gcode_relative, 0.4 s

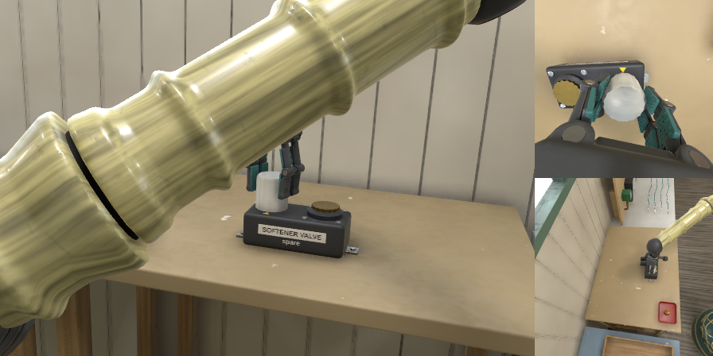R 673 -485 108, 1 1 -100, 59 81 1, 55. Base. Camera -311 -457 386, 96 -2 -26, -1 -100 4

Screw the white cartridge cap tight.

G91 G1 X0.0 Y0.1 Z-0.5 A-0.1 B0.1 C-45.2 S46.1
